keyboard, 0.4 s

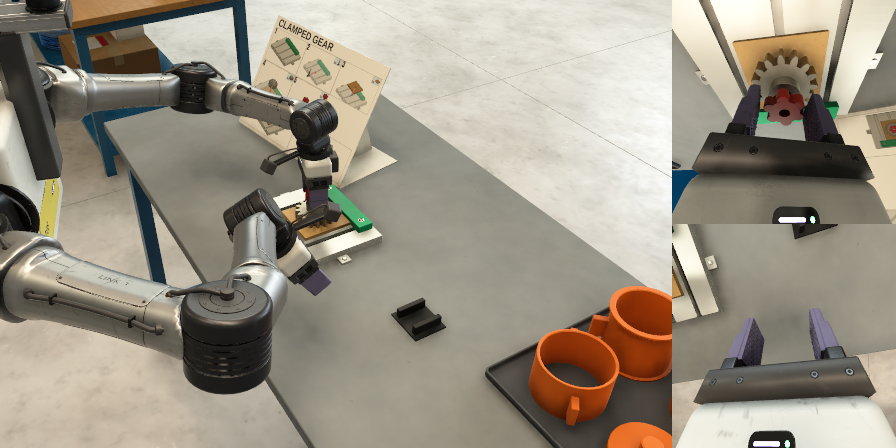R -42 796 903, 48 85 23, 44 0 -90, 58. L -43 848 1213, 0 100 0, -24 0 97, 54. Base. Camera 936, 0 61 79, 100 0 0

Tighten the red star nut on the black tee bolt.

L> s1 q51
